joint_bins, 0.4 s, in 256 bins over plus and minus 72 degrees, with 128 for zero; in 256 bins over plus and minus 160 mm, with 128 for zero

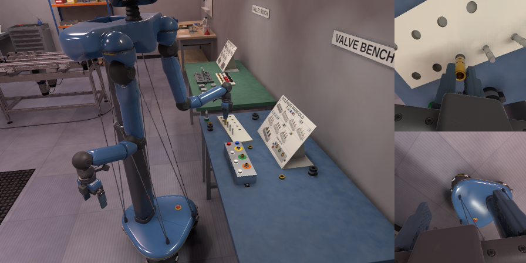R joints 97 -7 120 0 -113 0, 43 -513 114, 0 0 -100, -99 12 0, 94. L joints 46 5 100 0 -105 -46, 347 494 77, 0 0 -100, 0 -100 0, 17. Torso joints 806. Base. Camera 798 -1105 959, -33 79 -52, 93 37 -3

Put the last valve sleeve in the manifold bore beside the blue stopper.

128 128 128 128 128 128 255 128 129 132 128 123 128 0 128 128 128 128
